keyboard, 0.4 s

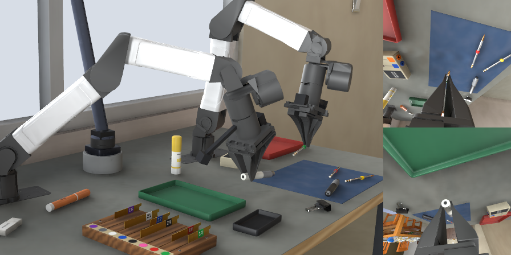R 141 384 1270, 35 88 32, -70 2 72, 15. L 315 354 1489, -18 95 -24, 79 -1 -61, 4. Camera 432, 1 21 98, 100 -3 0

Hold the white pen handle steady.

R> d13 f5 w19 i1 e2 l2 x10 L> a23 f2 w56 k2 q13 j1 x4
